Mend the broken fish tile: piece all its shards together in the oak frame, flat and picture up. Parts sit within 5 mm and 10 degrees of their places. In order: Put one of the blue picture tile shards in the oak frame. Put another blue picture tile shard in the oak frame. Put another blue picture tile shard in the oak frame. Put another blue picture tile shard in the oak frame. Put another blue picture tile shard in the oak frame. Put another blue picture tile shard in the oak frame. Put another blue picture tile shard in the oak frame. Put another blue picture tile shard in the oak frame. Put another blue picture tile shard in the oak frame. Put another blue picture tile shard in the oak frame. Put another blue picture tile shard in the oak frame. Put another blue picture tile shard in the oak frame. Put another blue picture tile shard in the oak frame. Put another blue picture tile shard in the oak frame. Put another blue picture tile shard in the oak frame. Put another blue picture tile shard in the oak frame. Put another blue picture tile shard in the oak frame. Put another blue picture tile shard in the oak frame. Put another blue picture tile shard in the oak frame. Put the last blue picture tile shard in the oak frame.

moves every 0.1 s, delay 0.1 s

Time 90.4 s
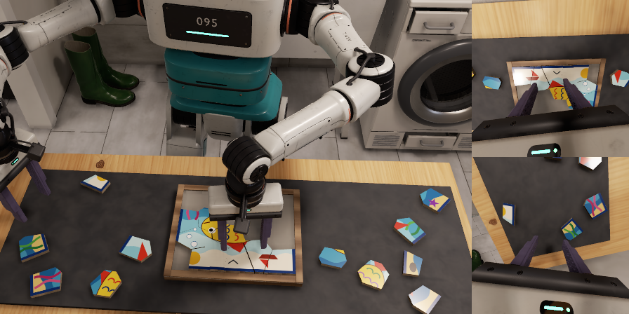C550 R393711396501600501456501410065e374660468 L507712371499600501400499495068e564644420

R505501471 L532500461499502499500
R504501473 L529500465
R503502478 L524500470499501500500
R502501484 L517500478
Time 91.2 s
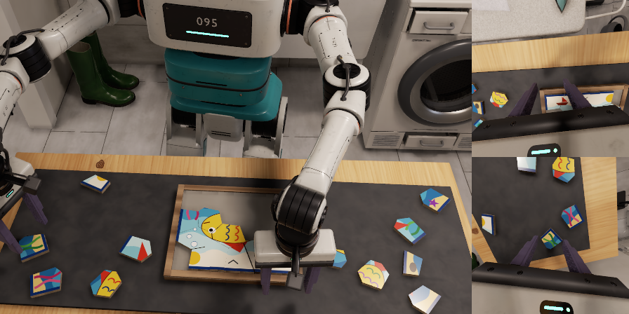C550 R395712379500600500456501410065e391657453 L525712349500600500400500498068e553648418

hold
hold
B500500505
B500500518
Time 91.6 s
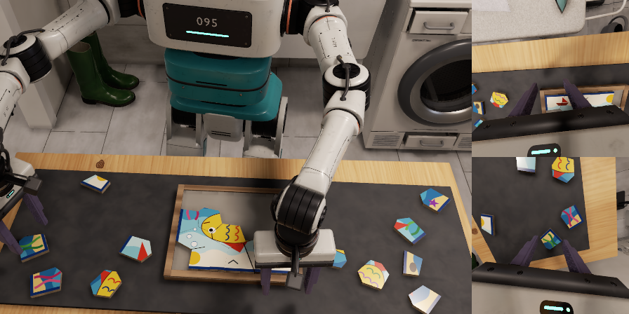C550 R396712379500600500456500410065e391657453 L525712349500600500400500498068e553648418

B500500535
R503499499 L502500500 B500500549
L503500500 B500500557
B500500559
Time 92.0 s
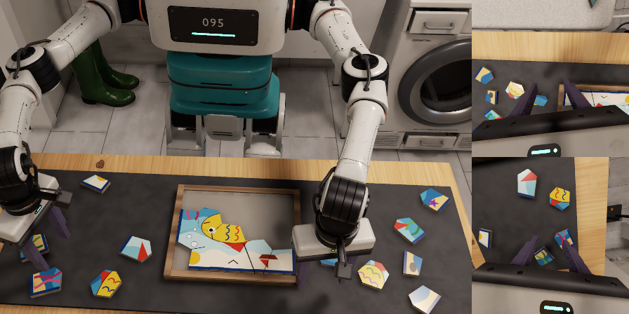C550 R414712368500600500468500405065e399657443 L545712354500600500401500486068e563648425

B500500554
B500500543
B500500526
R498500500 L498500500
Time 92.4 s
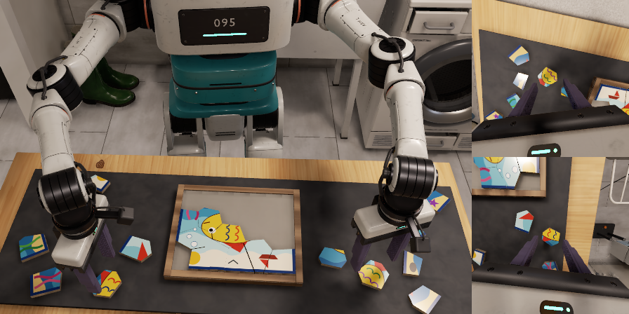C550 R438712358500600500482500402065e413657429 L570712364500600500404500471068e578648438

R497501500 L497500499
hold
hold
hold
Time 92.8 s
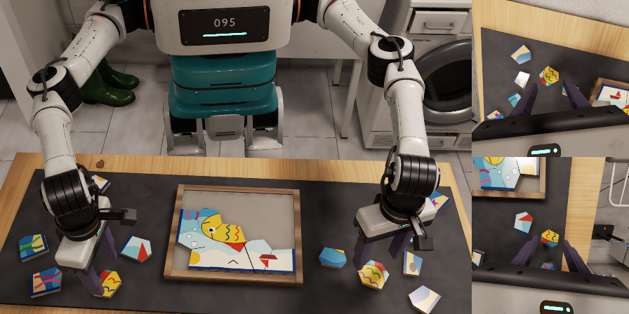C550 R437712358500600500483500402065e413657428 L570712364500600500404500471068e578648438

hold
R500500500
hold
hold
R500500500 L500513500
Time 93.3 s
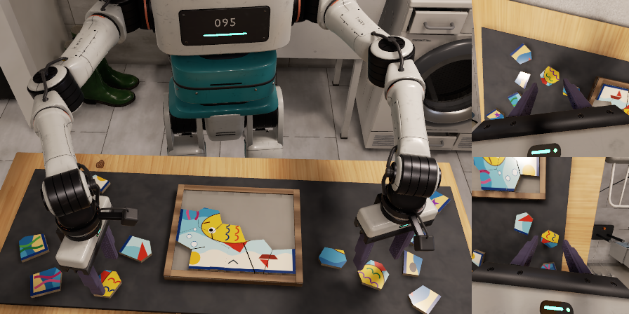C550 R438712358500600500483500402065e413657428 L570712364500600500404500471068e579648438

L500525501
L501527501
L500521500
L499513500
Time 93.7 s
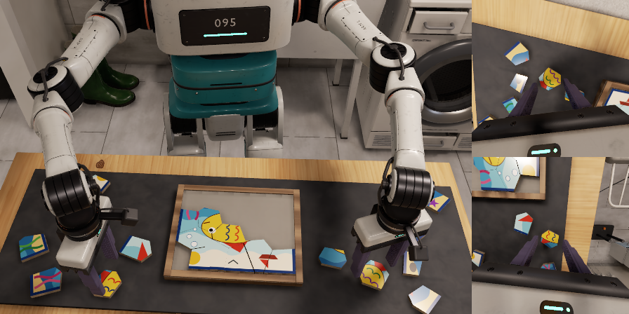C550 R438712358500600500483500402065e414657428 L571721364500600500404500471068e580652439

L500506500500500500482
hold
L500501500
hold
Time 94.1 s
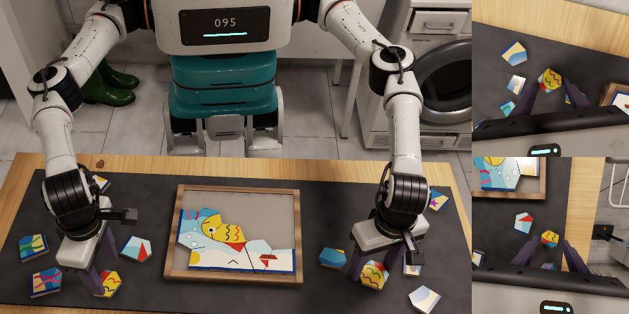C550 R438712358500600500483500402065e413657428 L570724364500600500404500471068e580654438

hold
hold
L500499500
R500501500 L500491500
L499481500500501500490
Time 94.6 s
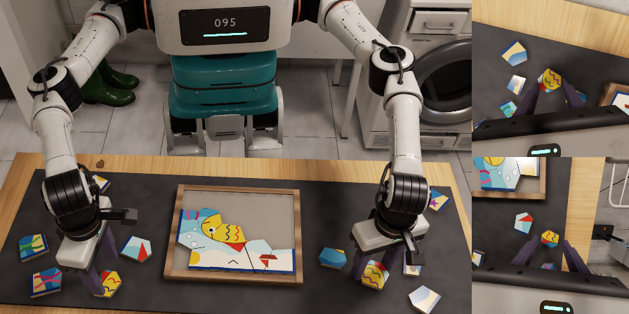C550 R438712358500600500483500402065e413657428 L570723364500600500404500471057e580654438

R500502500 L493476503500503500500
R500503500 L486475506500506500500
R500504500 L475481511500511500500
R500503500 L464488515500515500500
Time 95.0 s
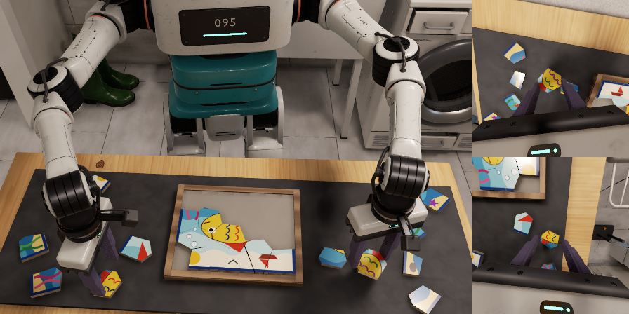C550 R438713358500600500483500402065e413657428 L566713366500600500402500478057e581649439

R500503500 L456494519501518500500
R500503500 L452498521501520501500
R500504500 L451500521500521501500
R500504500 L451500521500521501500
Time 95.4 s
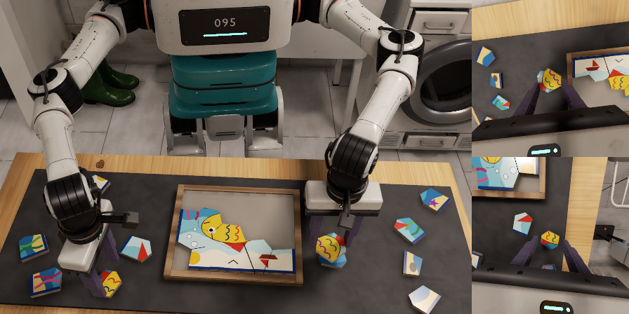C550 R438714358500600500483500402065e413658428 L546711375501600500400501507057e583646440

R500503500 L450501521501521501500
R500503500 L451503520501521500500
R500504500 L457505518500519500500
R500503500 L463506516500515501500
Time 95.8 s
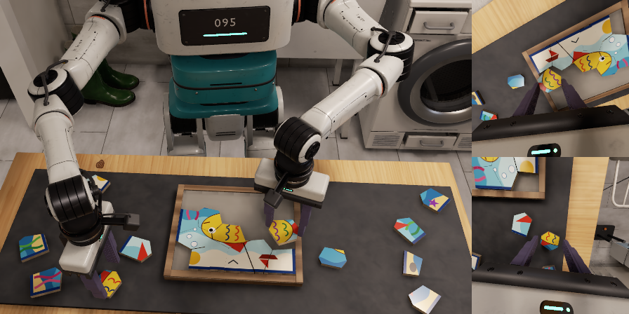C550 R438716358500600500483500402065e413659428 L524712384501600500408501539057e577645439

R500502500 L473506512501511501500
R500502500 L483506507500508500500
L491504504500504500500
L496502502
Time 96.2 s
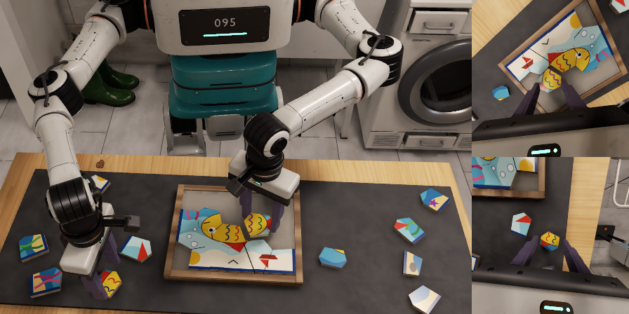C550 R438717358500600500483500402065e413659428 L514715389500600500415501553057e572647437

hold
L500501500
L500500500
hold
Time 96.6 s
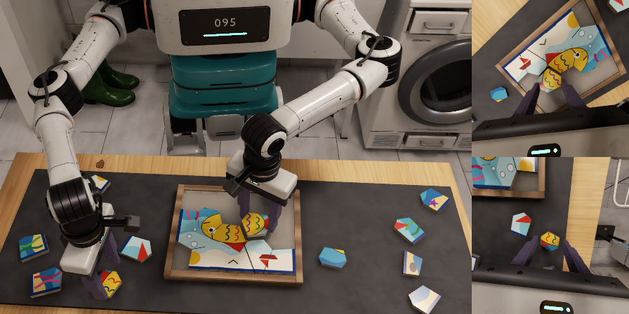C550 R438717358500600500483500402065e413659428 L513715389500600500415500553057e571647437

hold
L500500500
R500504500 L500503500500501500500
R500511501 L499508500
R500514501 L498509499
R500512500 L497506498
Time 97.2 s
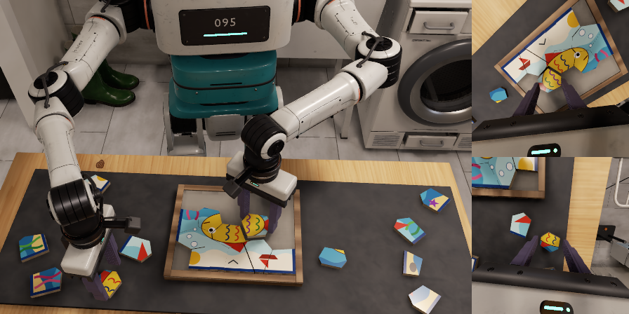C550 R438719358500600500483500401065e413661428 L513717389500600500416500553057e571648437

R500509500 L497504498
R500506500 L499504499
R500502500500500500482 L500503500500500500510
R500500500 L500501500500500500505
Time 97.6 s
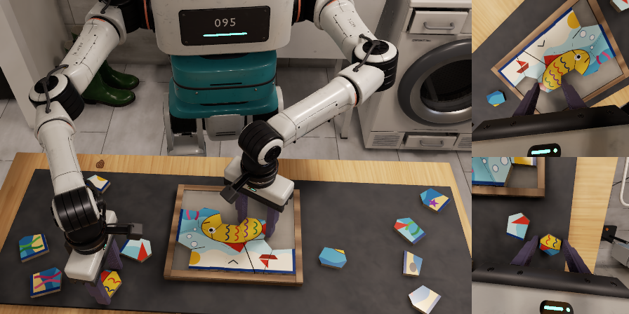C550 R438724358500600500483500402065e412663428 L512719388500600500416500554057e570649436

hold
hold
hold
hold
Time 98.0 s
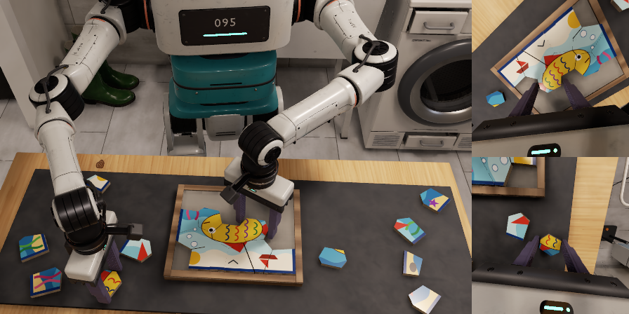C550 R438724358500600500483500402054e412663428 L512719388500600500416500554066e570649436

hold
hold
R500495500500500500490 L500497500
R500486500 L500493500
R503479501499501500500 L504489501500502500500
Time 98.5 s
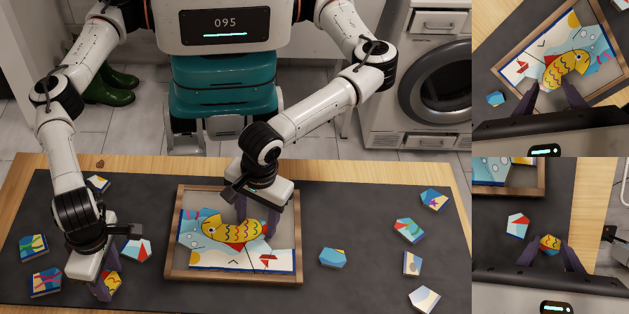C550 R438723358500600500483500402053e412662428 L512719388500600500416500554062e570649436

R507476504500503500500 L511487503500505500500
R513478508500507500500 L522488505500511500500
R522485513500512500500 L536492507500517500500e532493511
R528492517500515500500 L546496509500522500500
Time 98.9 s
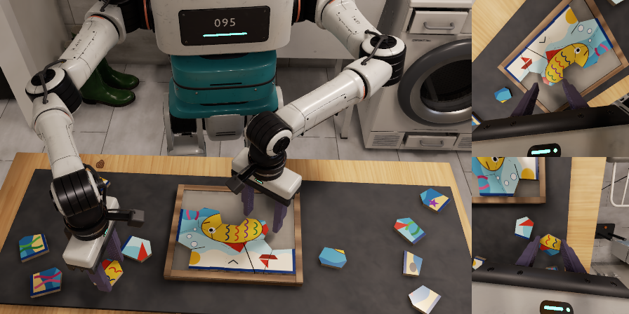C550 R441713360500600500477500403053e412658428 L517714389500600500421500561062e575646438

R532497520501517500500 L552499510500525500500
R534500520501519500500 L555500510501526500500
R535500520501519500500 L556500511501527500500
R534500521501519500500 L556500511501527500500
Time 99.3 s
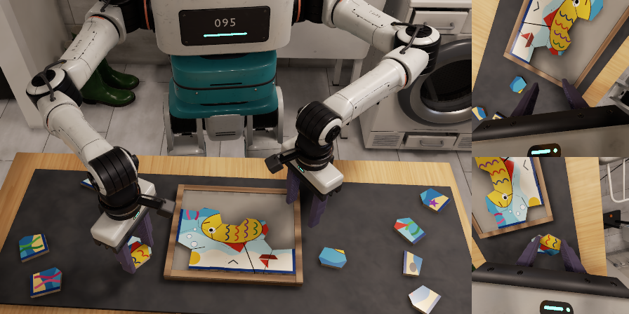C550 R455711368500600500452499412053e413659428 L540713393500600499448500586062e594646446

R534500521500519499500 L556500511500527500500
R534500520500519499500 L556500511500527499500
R534500520500519500500e513497497 L556500511501527499500
R534500520500519500500e514494497 L556500511501527499500
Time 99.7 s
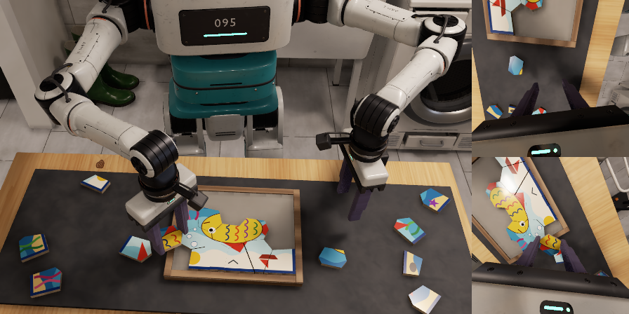C550 R470711377500600500429500430053e417661427 L565713398500600499488501599062e610649459

R534500520500519500500 L556500511500527500500
R534501521501519500500 L556501511500527500500
R534502521501519499500 L556502511500527499500
R532503519500518499500 L552504510501525499500
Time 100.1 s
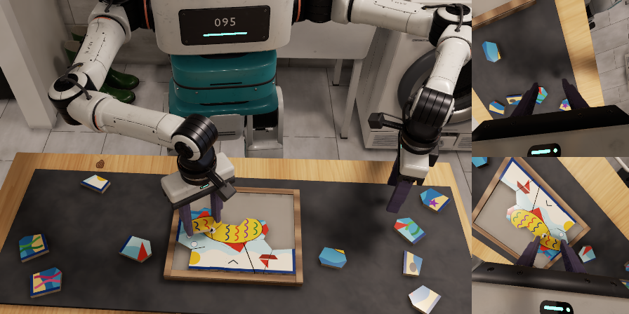C550 R486711386499600500412499453053e424659425 L590713403499600499529501596062e621651472

R528504516500515500500 L545507509501523499500
R522506512500512500500 L535508507500518499500e506500513
R515506509500509500500 L525507505500512499500
R508505506500505499500 L515505503500507500500
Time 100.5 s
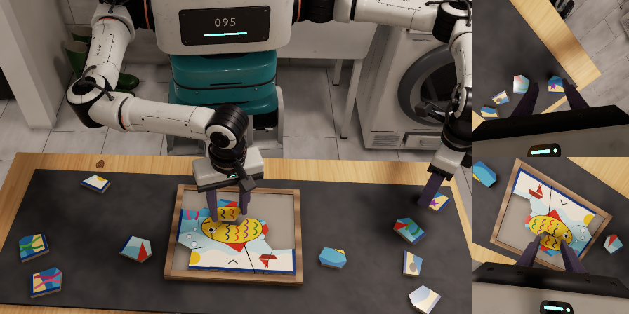C550 R499713393500600500403500476053e432661425 L611716406499600500560500580062e625653480

R504503502500502499500 L507504501500504500500
R502501500 L503502500
hold
hold
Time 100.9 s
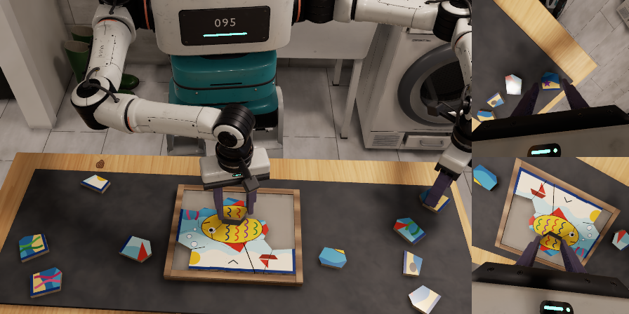C550 R501715394500600500402500481053e434662425 L615717407500600500566500575062e626653481

hold
R499502499500501500500 L499504500
R498504498500502500500 L499509500500499500500
R499506498 L500511500
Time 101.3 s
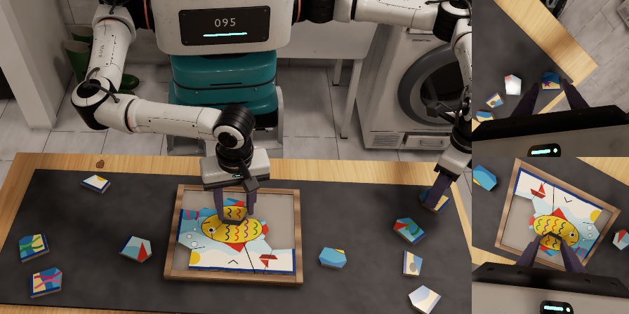C550 R501715394500600500402500482053e434662425 L615718407500600500565500576062e626653481

R500507499 L500510500
R499505498 L500509500
R498502496 L500507500
R499500496 L500504500
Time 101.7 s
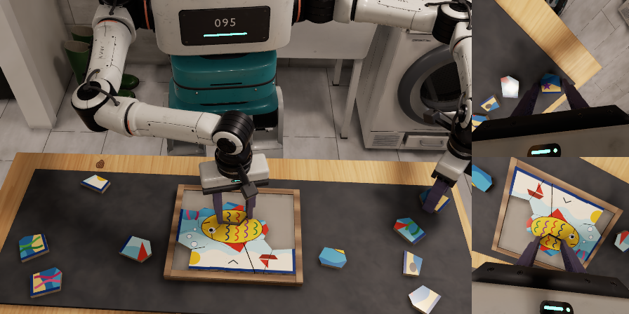C550 R500718393500600500402500482053e433663425 L615723407500600500565500576062e626655481

R500500498500500501510 L500502500500500500480
R500500500500500501505
hold
hold
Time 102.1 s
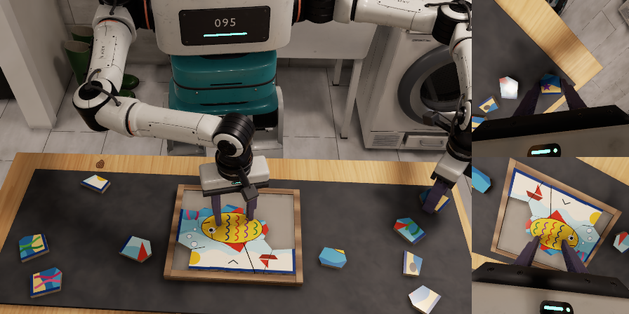C550 R500718392500600500402500482063e434663425 L615724407500600500565500576050e626655481

hold
hold
R500499500 L500499500
R500495500 L500491500500500500490
R499491500 L499482500
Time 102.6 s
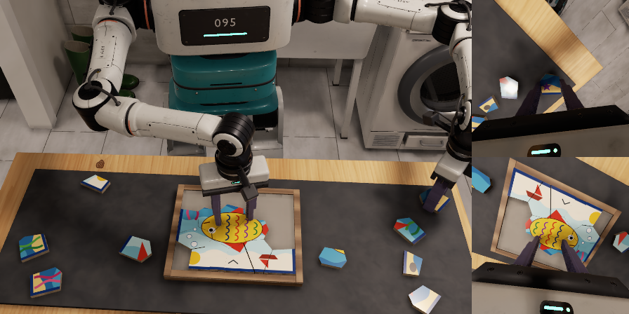C550 R500718392499600500402500482058e434663425 L615723407500600501565500576050e626655481

R494489498500497499500 L492476500500496500500
R487490495500493499500 L483475500500491500500
R475494491500488500500 L468480499500483500500
R465496488500484500500 L455489499500476500500
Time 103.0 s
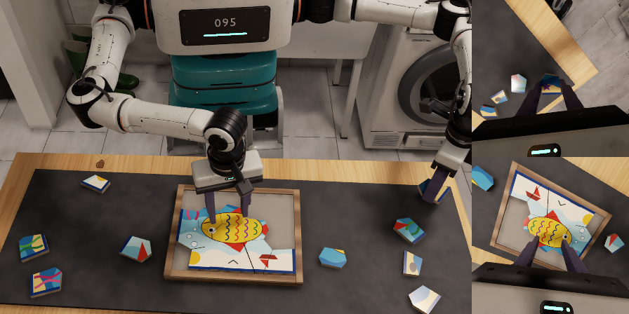C550 R496713391500600500403500475058e431661425 L610713407500600500557500582049e626653481

R458498485500480500500 L446495499500472500500
R454500483500477500500 L441498499500469500500e489493480
R453500483500477501500 L440500499501467501500e485491475
R453500484500477501500 L439500499500467501500
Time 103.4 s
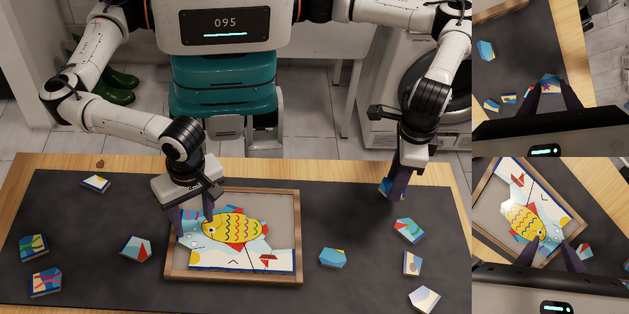C550 R477713384500600500416500446058e418660427 L585711407501600500515500599049e622650474

R453500483500477500500 L439500499500467501500
R452500483500477500500 L439500500500467501500
R452500483500477500500 L439500499500467501500
R453500483500476501500 L440500499499467500500e469492470
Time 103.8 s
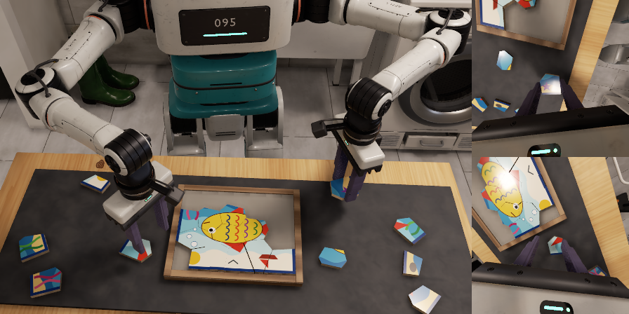C550 R455712377500600500440500420058e406660430 L558711407500600500465500594049e613647461

R453500483500476501500 L440500499500467500500e465490471
R453500483500477500500 L439500499500467501500e461491472
R453500483500477500500 L439500498499467501500
R453500483499476501500 L440499499499468500500
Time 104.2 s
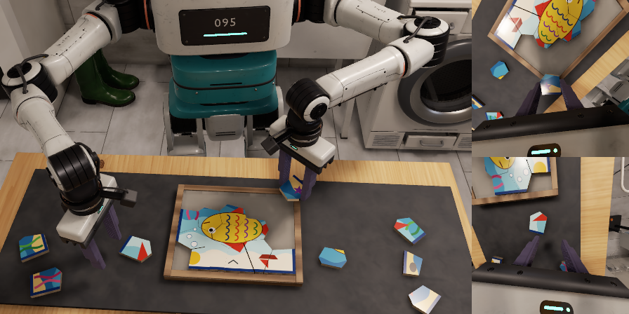C550 R434712370501600501473501404058e398659434 L530711407501600500424500565049e596644448

R453501483499476501500 L440500499500468501500
R453503484500477500500 L440502499499468501500
R458506485500480500500 L446505499499471500500
R465507487499483501500 L456506499500475500500
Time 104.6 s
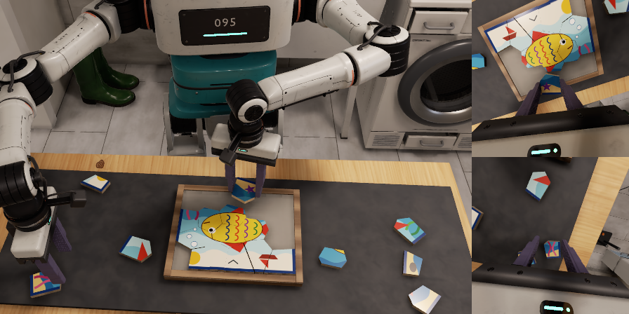C550 R413713363501600501508501400058e396657435 L503712407501600500402501522049e574642438

R475507491499487501500 L468507499500482501500
R484507494499491501500 L479506500499488501500
R492505496500495501500 L489504500499494501500
R496503498 L495502500500498500500
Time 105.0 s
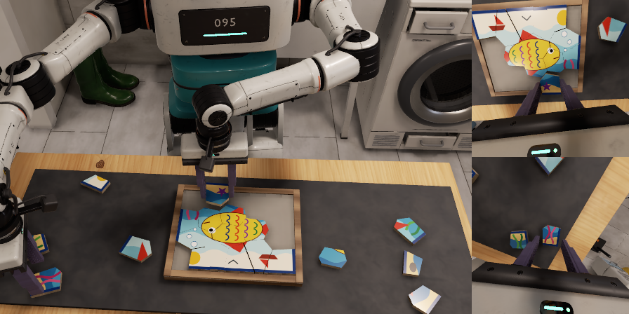C550 R403717359500600500525500403058e398657434 L491715407500600500400500496049e560643436

L499501500500499500500
L500500500
hold
hold
R501507500500499500500 L500504499
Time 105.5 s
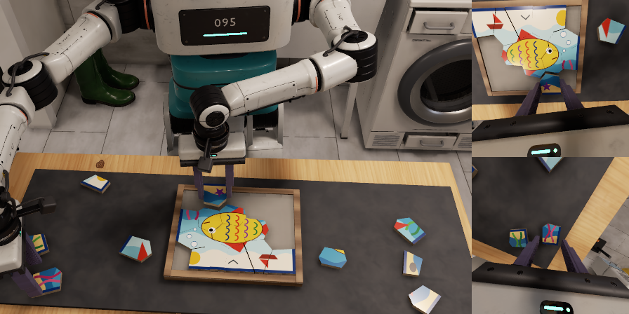C550 R402717359500600500526500403058e399657433 L490715407500600500400500495049e559643436

R502513500 L501509499
R501513500 L501508498
R500510500 L501504497
R500507501 L500503498
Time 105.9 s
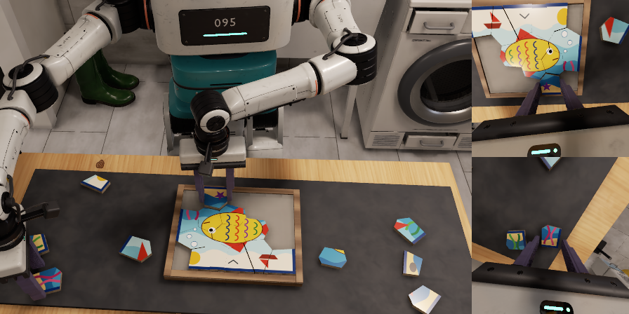C550 R403721359500600500527500404058e399659433 L490718406500600500400500495049e559644435

R500504500500500500483 L500504500500499500510
L500503500500499500505
hold
hold
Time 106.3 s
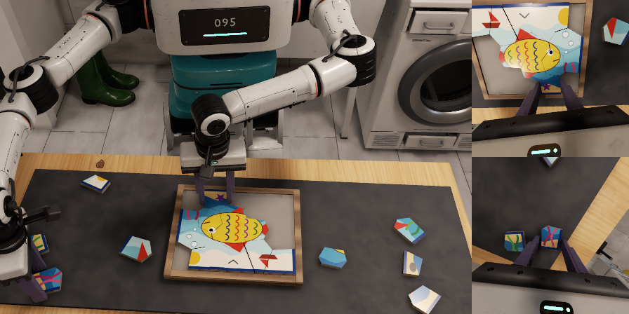C550 R402723359500600500527500404058e399660434 L490719406500600500400500494049e559645435

hold
hold
R500498500 L500499500
R500491500499500500490 L500495500
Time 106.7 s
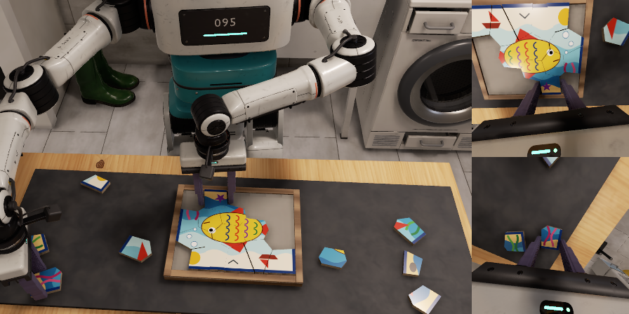C550 R403723359500600500527500404049e399660434 L490719406500600500400500494054e559645435

R501482501 L501490500500501500508
R506476505500504500500 L505487497500502500500
R514476509501510500500 L511487494500503500500
R524482516501518500500 L520491489500506500500
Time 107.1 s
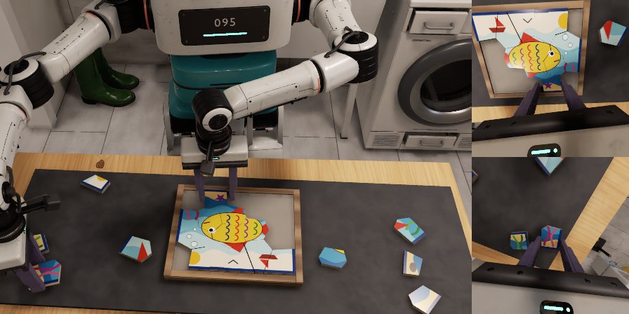C550 R404715360500600499522499402049e397658434 L492715405500600500400500497054e559643436

R534489523500525499500 L527495484500508500500
R541495528500529499500 L533497480500510500500
R545499532501533499500 L537499478500511500500
R546501533501534499500 L538500478500511500500
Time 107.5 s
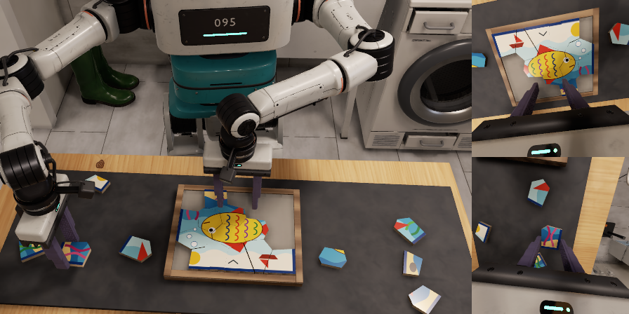C550 R420711371499600499483499402049e391658438 L504712397500600500401500510062e567643437

R546500532501534499500 L538501478500512500500
R547500533501534499500 L538500477500512500500
R548501533501535499500 L538500477500511500500
R548501532501535499500 L537500478499511500500
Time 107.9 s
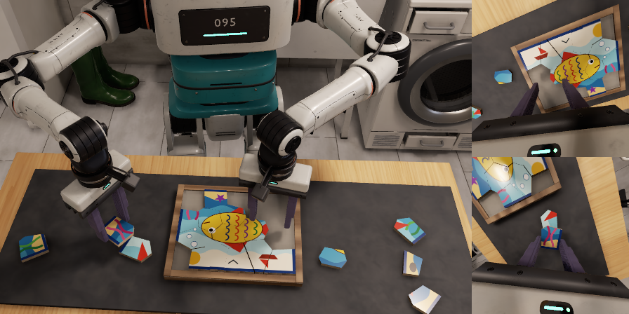C550 R441711385499600499435499424049e390660439 L521712387499600500404499528062e575645438

R547500532501534499500e514496491 L537500478499511499500
R547501532501534499500e516491490 L538501478500512499500
R546502531501534499500e519495489 L537503478500512500500
R541504528501530499500e521500489 L533506480499510500500
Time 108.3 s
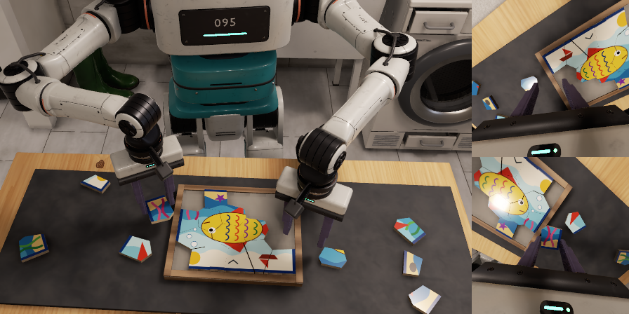C550 R462711399500600500406499467049e396659435 L538713377500600501410500545062e579647439

R534506524500526500500e519501491 L528508483499508499500
R525506518500519500500 L520507488500506499500
R517505511500512499500 L512507492500504500500
R509504506501507499500 L507505495499502500500
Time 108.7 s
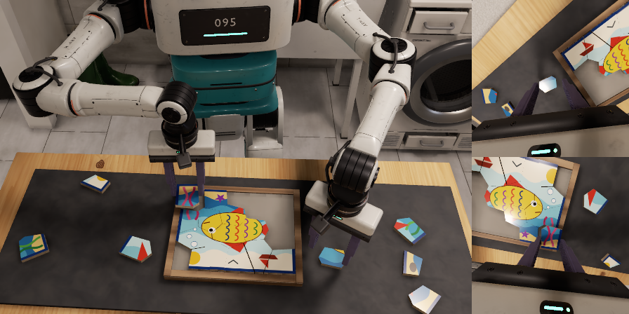C550 R476714408499600500400499501049e405659431 L549716370500600501416499555062e579649439

R504502503 L503502498
R501501501500501500500
L500500500
hold
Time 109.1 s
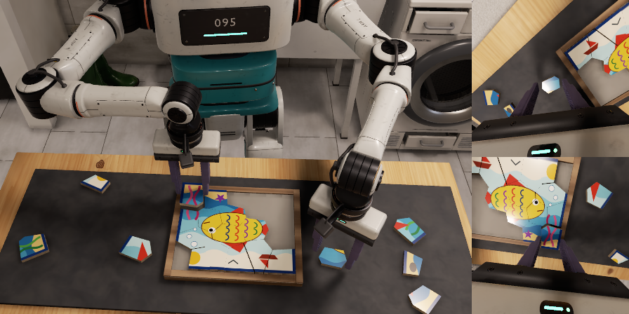C550 R477715409500600500400500506049e406659430 L550717369500600500417500555062e580650439

hold
R500505500 L500507500500501500500
R500509499 L500514500
R501508498 L501515500
R501503497 L500512500
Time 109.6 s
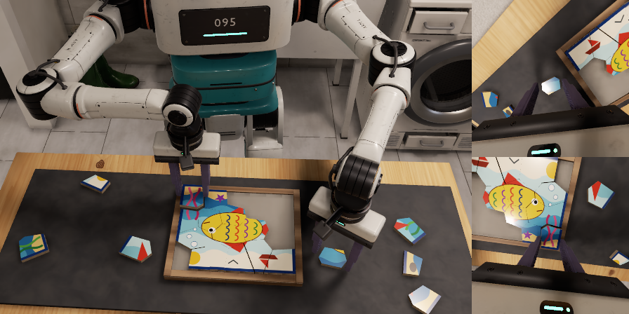C550 R477717409500600500400500506049e406661430 L551720369500600500417500556062e580652438

R501501498 L500507500
R501501499500500500510 L500504500500500500481
R500500499500500500505
R500500500
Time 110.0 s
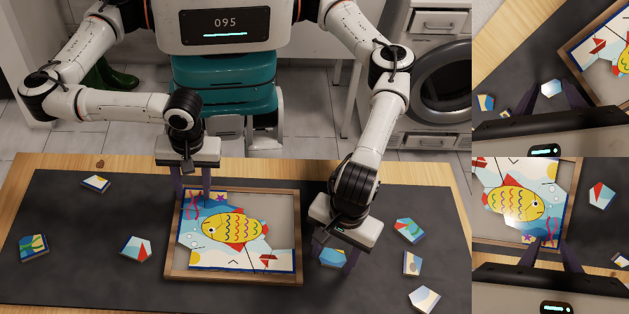C550 R478718408500600500400500506049e407661430 L551724369500600500417500556062e580654438

hold
R500500500
hold
R500499500 L500498500
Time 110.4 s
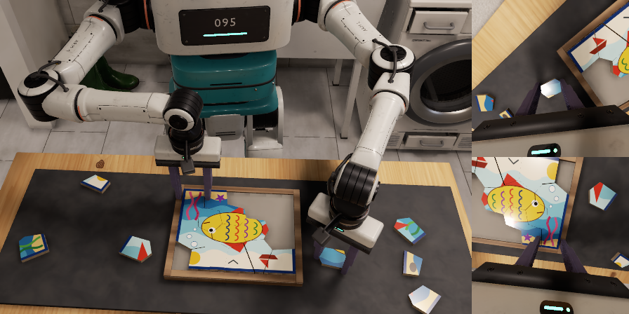C550 R478718408500600500400500506054e407661430 L551724369500600500417500556051e580654438

R500495500 L500491500500500500490
R499491500500500500490 L499482500500501500500
R496489501500498500500 L498476501500505500500
R490490502500494500500 L496475503500510500500
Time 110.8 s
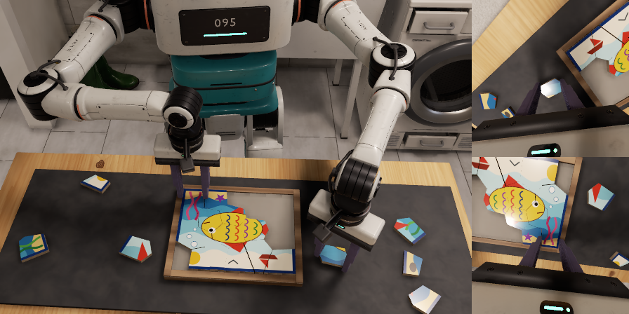C550 R478716408500600500400500506044e407660430 L551720369500600500418500557051e580652438

R482494504500489500500 L493481507500518500500
R474496505500486500500 L490488509500525500500
R469498507500483500500 L487495511501531500500
R466500508500481500500 L486498512501534500500
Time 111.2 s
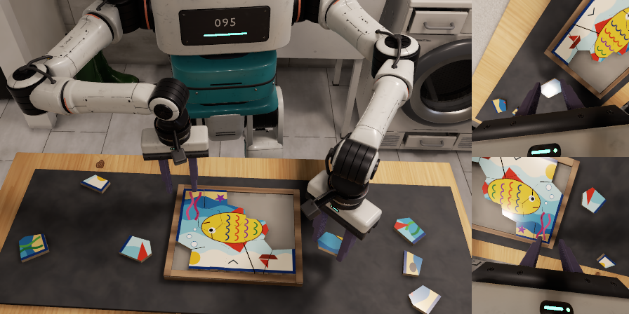C550 R470713410500600500400500491044e400659433 L548712372500600499436500576051e581648439

R465501507500480500500 L486500512500535500500
R465500507501480501500 L486500512500535500500e503496502
R465500507501480501500 L485500512500535500500
R466500507500480500500 L486500513501535500500
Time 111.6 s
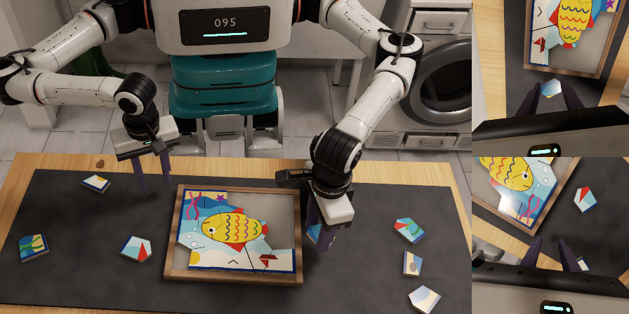C550 R455713413500600500408500461044e386660441 L541711377500600500484500599051e582647440

R466500507500480500500 L486500513501536500500
R465500508500480501500 L486500512500536500500
R465501508500480501500 L486500512500535500500
R466503507501481500500 L486500513501535500500
